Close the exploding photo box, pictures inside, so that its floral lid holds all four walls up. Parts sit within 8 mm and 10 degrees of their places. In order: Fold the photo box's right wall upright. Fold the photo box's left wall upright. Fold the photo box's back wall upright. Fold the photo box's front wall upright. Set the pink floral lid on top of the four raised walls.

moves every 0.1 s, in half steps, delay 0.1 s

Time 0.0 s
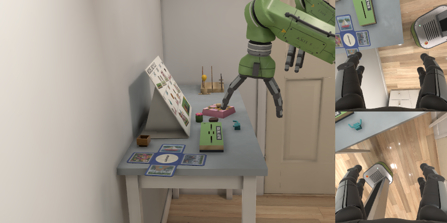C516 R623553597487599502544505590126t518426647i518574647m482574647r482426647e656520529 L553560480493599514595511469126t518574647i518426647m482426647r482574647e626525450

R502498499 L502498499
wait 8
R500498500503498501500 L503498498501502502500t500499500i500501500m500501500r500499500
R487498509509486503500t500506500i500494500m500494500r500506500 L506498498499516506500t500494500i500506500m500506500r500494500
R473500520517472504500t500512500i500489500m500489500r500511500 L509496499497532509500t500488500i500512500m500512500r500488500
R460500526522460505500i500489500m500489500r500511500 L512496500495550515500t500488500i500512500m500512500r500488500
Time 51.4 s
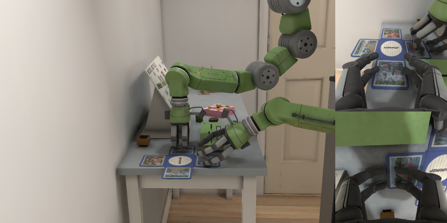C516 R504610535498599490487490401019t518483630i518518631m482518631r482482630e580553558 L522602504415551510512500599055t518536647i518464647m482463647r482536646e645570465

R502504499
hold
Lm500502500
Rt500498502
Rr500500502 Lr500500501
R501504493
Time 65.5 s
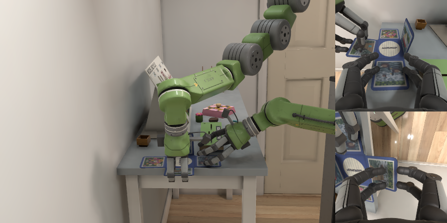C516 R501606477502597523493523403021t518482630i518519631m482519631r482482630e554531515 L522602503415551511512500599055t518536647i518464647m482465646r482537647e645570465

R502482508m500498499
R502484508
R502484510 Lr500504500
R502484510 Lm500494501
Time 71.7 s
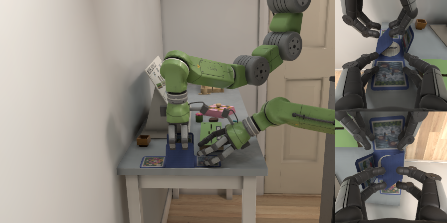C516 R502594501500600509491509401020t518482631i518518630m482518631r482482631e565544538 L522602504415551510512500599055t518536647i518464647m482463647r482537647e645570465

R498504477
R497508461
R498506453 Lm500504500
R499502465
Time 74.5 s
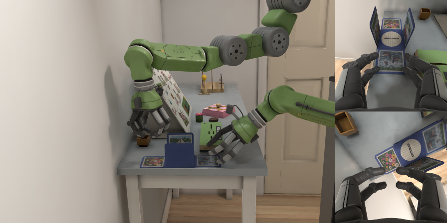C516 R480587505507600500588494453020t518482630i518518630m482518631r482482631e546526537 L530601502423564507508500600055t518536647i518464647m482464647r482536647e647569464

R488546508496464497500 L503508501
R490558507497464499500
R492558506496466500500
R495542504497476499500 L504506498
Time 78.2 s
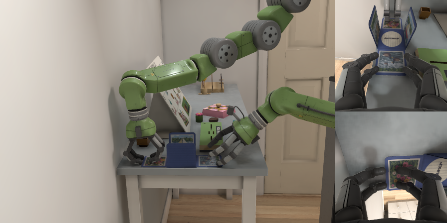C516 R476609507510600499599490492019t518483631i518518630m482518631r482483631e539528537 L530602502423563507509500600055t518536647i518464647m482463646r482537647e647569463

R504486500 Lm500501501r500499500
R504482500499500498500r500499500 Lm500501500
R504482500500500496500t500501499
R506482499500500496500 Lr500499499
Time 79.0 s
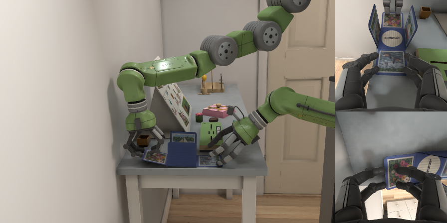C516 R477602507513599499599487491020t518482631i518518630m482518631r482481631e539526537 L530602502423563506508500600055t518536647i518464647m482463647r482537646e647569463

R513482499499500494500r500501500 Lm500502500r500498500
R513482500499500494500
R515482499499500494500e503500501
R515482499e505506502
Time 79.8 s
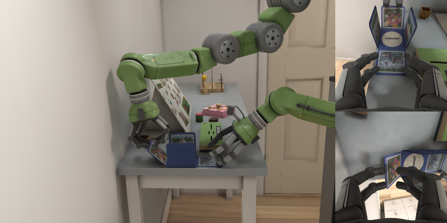C516 R482595507519598498598481491019t519483630i518518630m482518631r482481631e541525537 L530602502423563507508500600055t518536647i518464647m482463647r482536647e647569463

R520490500
R518492500501500497500 Lm500503500
R515494499
R511498499
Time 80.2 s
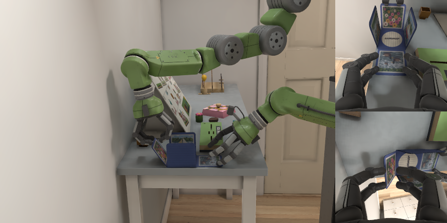C516 R486592506520598498598480491019t519483630i518518630m482518631r482481630e544526538 L530602502423563507509500600055t518536647i518464647m482463647r482536647e647569463

hold
R504502500 Lr500498500
Rr500502500
hold
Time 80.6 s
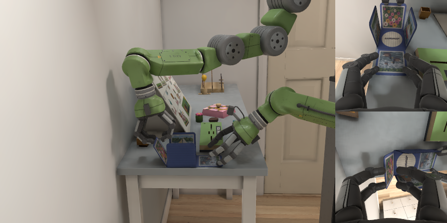C516 R487591506520598498598480491019t519483630i518518630m482518631r482481630e545526538 L530602502423563507509500600055t518536647i518464647m482463647r482536647e647569463

Rt500499501
R504502500 Lm500504501
R512500503t500498501r500502501
R520498504500502500500
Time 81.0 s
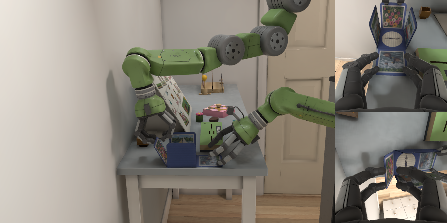C516 R487591506521598498597479491020t519482631i518518630m482518631r482482630e545526538 L530602502423563507509500600055t518536647i518464647m482464647r482536647e647569463

R523492502500502500500t500500499r500500501
R529490500499500498500t500501500r500499500 Lm500503500
R532494498
R534498497501500497500 Lm500503499r500499499
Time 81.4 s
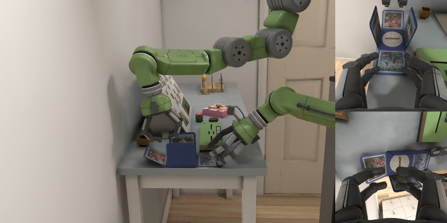C516 R493590506521598497597479490020t519482631i518518630m482518631r482483631e549528539 L530602502423563506508500600055t518536647i518464647m482464647r482536647e647569463

R536504496
R536512496501500497500
R537518498500500496500
R535518499
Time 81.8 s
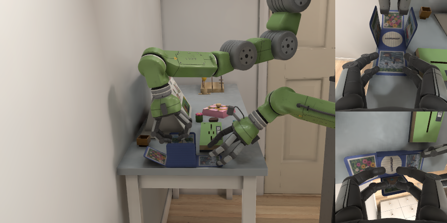C516 R501592505522597498597477490020t519482631i518518630m482518631r482482631e555531540 L530602502423563506508500600055t518536647i518464647m482464646r482536646e647569463

R537522498499500498500
R539526497499500498500
R532534498 Lr500499501
R523538498
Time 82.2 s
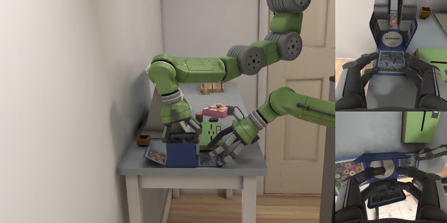C516 R508597505524597498597476490020t519482631i518518630m482518631r482482631e561536542 L530602502423563506508500600055t518536647i518464647m482464646r482536646e647569463

R517540499
R511536499
R507524501
R504510500
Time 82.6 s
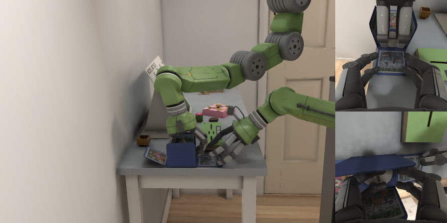C516 R512606504524597498596476490020t519482631i518518630m482518631r482482631e564541542 L530602502423563507509500600055t518536647i518464647m482464646r482535647e647569463

R503502501
hold
R500500500
R500500500
hold
Lm500503501
hold
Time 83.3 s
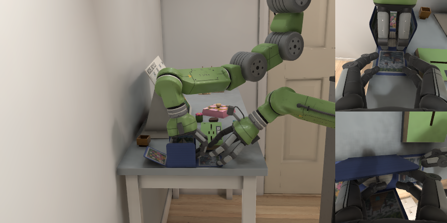C516 R512607504524597498597476490020t519482631i518518630m482518631r482482631e564542542 L530602502423563507509500600055t518536647i518464647m482465647r482536647e647569463

Lr500501500
Lm500502500
hold
R498496501
R489478501499500503500
R475458503501500506500
R450454506502500510500 Lm500501500
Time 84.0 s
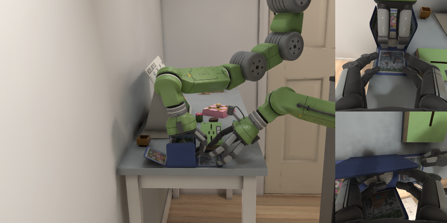C516 R511605504523597497597476490020t519482631i518518630m482518631r482482631e564541542 L530602502423563506508500600055t518536647i518464647m482465647r482536646e647569463

R431462508501500511500
R418472508501500513500
R416480509501500513500
R414492510501500511500 Lm500501500
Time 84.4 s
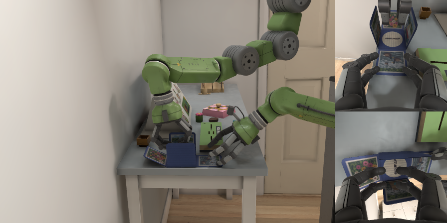C516 R496597506516599499598484490020t519482631i518518630m482518631r482482631e556535540 L530602502423563506508500600055t518536647i518464647m482465647r482536646e647569463

R418502508
R441504506500500504500
R466502503
R486502502500500504500
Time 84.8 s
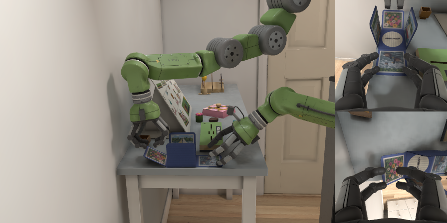C516 R479596508512599499599488490020t519482631i518518630m482518631r482482631e543528538 L530602502423563507508500600055t518536647i518464647m482465646r482536646e647569463

Lm500501500
Lm500500501
Lm500500501
hold
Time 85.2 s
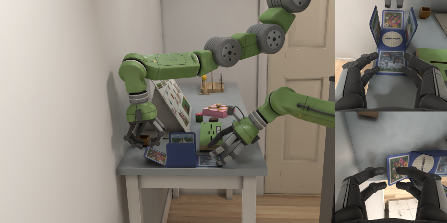C516 R477596508510600499599490490020t519482631i518518630m482518631r482482631e542528538 L530602502423563507508500600055t518536647i518464647m482464646r482536646e647569463

hold
R501512502 Lm500500499r500501501
R501524502 Lm500499500
R503526501
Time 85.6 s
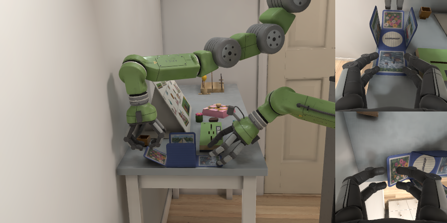C516 R477599508510600499599490490020t519482631i518518630m482518631r482482631e542528538 L530602502423563506508500600055t518536647i518464647m482464647r482536647e647569463

R504522500
R511512499
R515502499
R520490500
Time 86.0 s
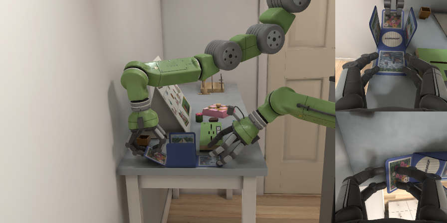C516 R478602508510600499599490490020t519482631i518518630m482518631r482482631e543530538 L530602502423563507509500600055t518536647i518464647m482464646r482535647e647569463

R522480499499500498500
R526476499499500494500 Lr500502500
R530474497500500491500
R534476497500500491500e509486500 Le498502501
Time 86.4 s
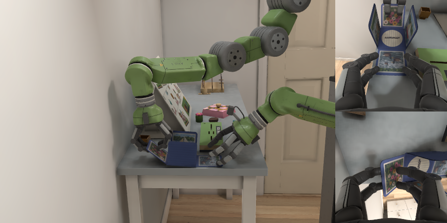C516 R483598508512599499599488490020t519482631i518518630m482518631r482482631e546532539 L530602502423563507509500600055t518536647i518464647m482464647r482535647e647569463

R536480496499500489500
R539482497498500492500
R539486497499500494500
R537492498500500496500
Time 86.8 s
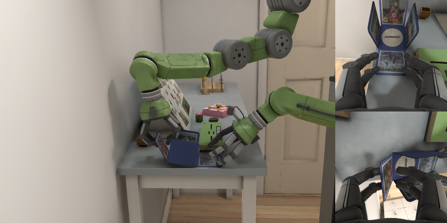C516 R491594507518598498598482490020t519482631i518518630m482518631r482482631e550530539 L530602502423563507509500600055t518536647i518464647m482464646r482536647e647570463

R532494498500500496500 Lr500502501
R522498499500500496500t500500499
R511498499
Lr500503500
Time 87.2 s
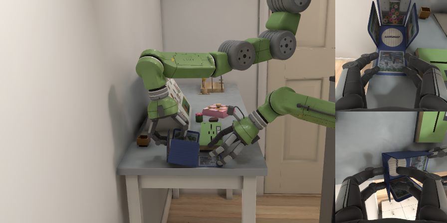C516 R497593506521598498597479490020t519482631i518518630m482518631r482482631e554531540 L530602502423563507509500600055t518536647i518464647m482464647r482535647e647570463

hold
hold
R509498500r500500499
R517498499499500498500
R523500498
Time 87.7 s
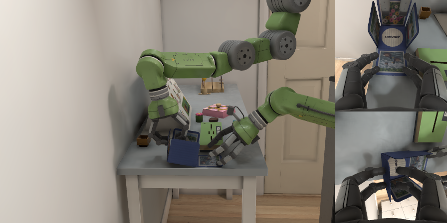C516 R498593506521598498597479490020t519482630i518518630m482518631r482482631e554531540 L530602502423563507509500600055t518536647i518464647m482464646r482536646e647570463

R528502498501500497500
R528504498500500496500
R526508499
R518508500t500500501
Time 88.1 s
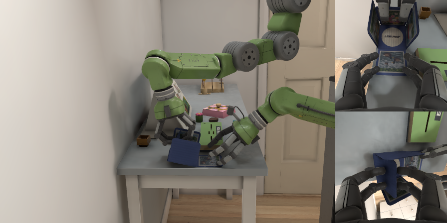C516 R503593505523597498597477490020t519482630i518518630m482518631r482482630e558533541 L530602502423563507508500600055t518536647i518464647m482464646r482536646e647570463

R509504500499500498500
Lr500503501
Rt500501500
hold
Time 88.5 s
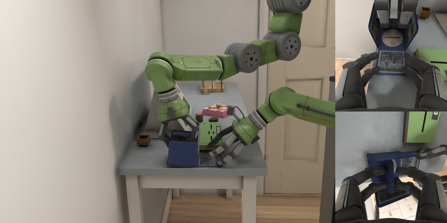C516 R505595505524597497597476490021t519481631i518518630m482518631r482482630e559534541 L530602502423563507508500600055t518536647i518464647m482464646r482536646e647570463

Lm500498501
R503498501
R509500500
R517502499
R523508498t499501499
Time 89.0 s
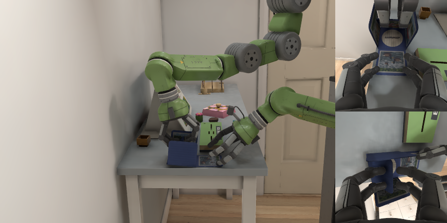C516 R506595505524597497597476490020t519482631i518518630m482518631r482482630e560534542 L530602502423563507509500600055t518536647i518464647m482464647r482536647e647570463

R523516498
R520524500
R515528499 Lr500503500
R511532499
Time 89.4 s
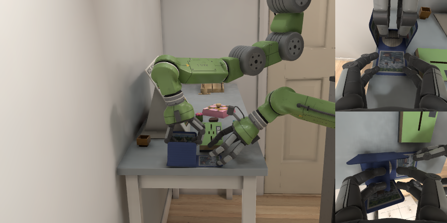C516 R510598505524597497597476490019t518483630i518518630m482518631r482482630e563537542 L530602502423563507508500600055t518536647i518464647m482464647r482536647e647570463

R504530500t500499500
R500524500
R498518501
R501512502t501499500
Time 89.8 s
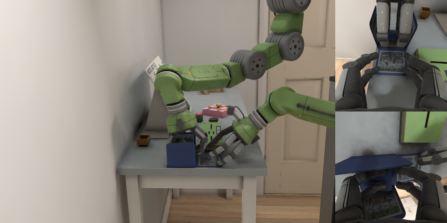C516 R511604504524597497596476490020t518482630i518518630m482518631r482482630e564540542 L530602502423563506508500600055t518536647i518464647m482464647r482537647e647570463

R503506501 Lm500497500
R503504501
Rt501500501
hold
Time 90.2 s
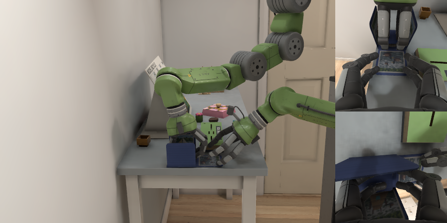C516 R512606505524597497597476490020t519482630i518518630m482518631r482482630e564541543 L530602502423563507508500600055t518536647i518464647m482464647r482536647e647570463

Rt500500501r500500501
hold
hold
Lr500502501
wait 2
R492472502
R481444502 Lr500502500
R466438503500500504500
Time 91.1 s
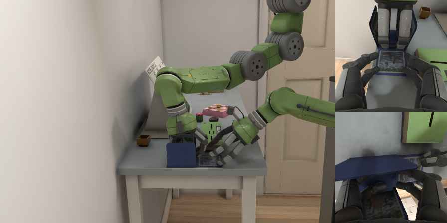C516 R511604505524597497596476490020t519482631i518518630m482518631r482482631e564540542 L530602502423563507509500600055t518536647i518464647m482464646r482536647e647570463

R457452503501500506500
R451468503502500508500
R450486506502500510500
R448498507501500511500
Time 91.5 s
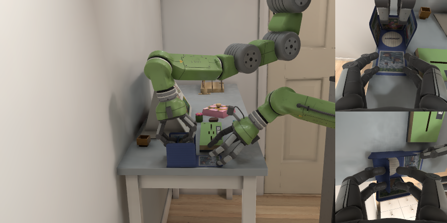C516 R502594505520598498597480490020t519482631i518518630m482518631r482482631e558534541 L530602502423563507509500600055t518536647i518464647m482464646r482536647e647570463

R453504504500500509500
R468504502
R486498502 Lm500498501
R500486500
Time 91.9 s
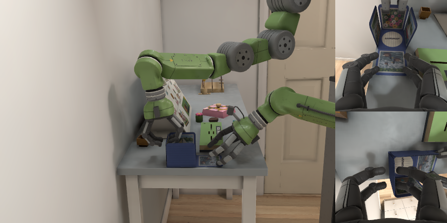C516 R492594506515599498598485490020t519482631i518518630m482518631r482482631e552532540 L530602502423563507509500600055t518536647i518464647m482464646r482536646e647570463

R506474499
R507464501501500502500
R506460499 Lr500501501
R504470498
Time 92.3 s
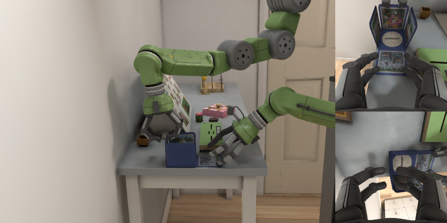C516 R492589507514599498599486490020t519482631i518518630m482518631r482482631e553531540 L530602502423563507508500600055t518536647i518464647m482464647r482536646e647570463

R503488501
R501496502 Lr500501500
hold
hold
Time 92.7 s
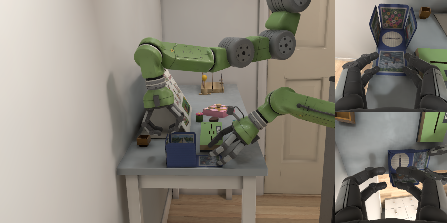C516 R492585507514599499599486490020t519482631i518518630m482518631r482482631e553529540 L530602502423563507509500600055t518536647i518464647m482464647r482536647e647570463

hold
L498494501t500495500i500505500m500505500r500495500
L495480503
L495466503t500495500i500505500r500495500
L500464496501500497500t500494500i500505500m500506500r500495500
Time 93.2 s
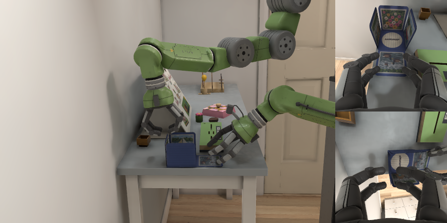C516 R492585507514599499598486490020t519482631i518518630m482518631r482482631e553529540 L530600502423564507508500600049t518532647i518467647m482467647r482533647e646570464

L503456468507504488500t500494500i500505500m500506500r500495500
R504498500 L501448442516508477500t500494500i500505500r500495500
R513496499501500502500 L494442436520510473500t500494500i500505500m500506500r500495500
R522494499500500504500 L485442441520512473500t500494500i500505500m500506500r500495500
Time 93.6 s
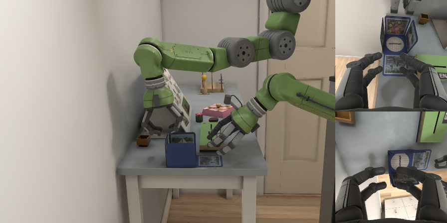C516 R492585507514599499599486490020t519482631i518518630m482518631r482482631e553529540 L530591496430570513511493599037t518526647i518472647m482473647r482528647e645570467

R531492501501500506500 L474442446520512473500t500494500i500505500m500506500r500495500
R542490505502500508500 L464444451519510471500t500494500i500505500m500506500r500495500
R551486505500500509500 L458444453519510471500t500494500i500505500m500506500r500495500
R556484502500500509500 L456444454519510471500t500494500i500505500m500506500r500495500
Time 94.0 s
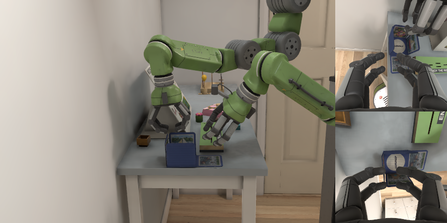C516 R498584507509600499599491490020t519482631i518518630m482518631r482482631e561532542 L525579484447579530516475595024t518518647i518478647m482479647r482522647e624568469

R560486501502500510500 L457442456519510471500t500494500i500505500m500506500r500495500
R559488499502500510500e559506517 L456446463519510471500t500494500i500505500m500506500r500495500e433470476
R559488494502498510500 L449452486520510473500t500494500i500505500m500506500r500495500
R559490490502498510500 L442458512519512471500t500494500i500505500m500506500r500495500
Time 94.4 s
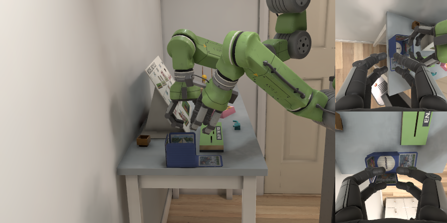C516 R510581507501600500599499490020t519482631i518518630m482518631r482482631e575535546 L515567475467582546516457589011t518511647i518484647m482486647r482517647e599558461

R558494488501500511500 L439462531519512471500t500495500i500505500m500506500r500495500
R557494484501500511500 L443466542519510471500i500505500m500506500r500494500
R557496484502500510500 L459470555520510473500i500505500m500505500r500494500
R557496484502500508500 L477476559519510475500i500505500r500494500
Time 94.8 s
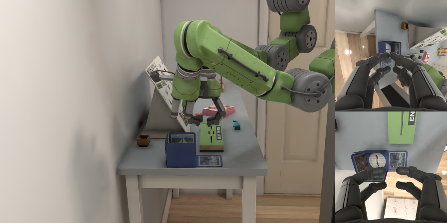C516 R523579504491600501599509490020t519482631i518518630m482518631r482482631e586538550 L502559481490579560512441580000t518505647i518489647m482493647r482511647e577542458

R549496486500500509500 L494484549514506482500i500506500r500495500
R535496490 L503492530508502489500t500495498i500507497m500508497r500493497
R522498494501500502500 L505496515t500494497i500508496m500509496r500492496
L503500505502500499500t500497499i500503498m500505498r500497498
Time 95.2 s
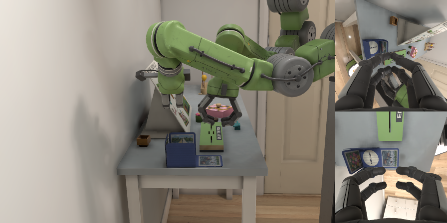C516 R532578501485599501598515490020t519482631i518518630m482518631r482482631e593540553 L500555491505572569507431572000t518505647i518492648m482494648r482507648e569534460

Lt500497498i500504498m500505497r500496498
Lt500497498i500505498m500505497r500495498
hold
Lt500496498i500506497m500506497r500494497
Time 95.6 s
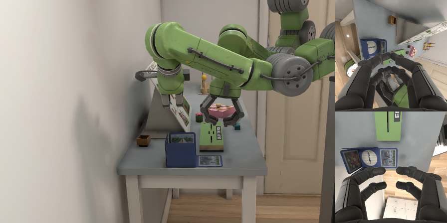C516 R533578500485599502598515491020t519482631i518518630m482518631r482482631e593540553 L500555492506572569506430572000t518504647i518492647m482495647r482508647e569534460

hold
Li500505498
R502498499 L504498500m500505498r500495498
Lt500497499
L504498498
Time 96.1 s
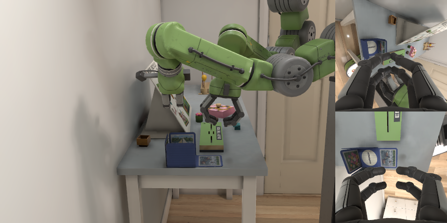C516 R533578500485599502598515491020t519482631i518518630m482518631r482482631e593540553 L500555492505572569507431572000t518504646i518492647m482495647r482507647e569535460

hold
Lt500497498r500496498
Li500504498
R503504501e497504499 L503502501e497500499
R503514501e497514499 L503514501e497510499
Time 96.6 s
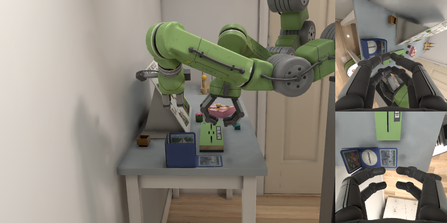C516 R533578500485599502598515491020t519482631i518518630m482518631r482482631e593540553 L500555492505572569507431572000t518505646i518492647m482495647r482508646e569535460

R503528501e498526501 L503528501m500504498e498522501
R501534502e500530500 L503532501e498528501
R500530500e497528499 L503528501e497526499
R502524499e497526499 L503524501e497524499
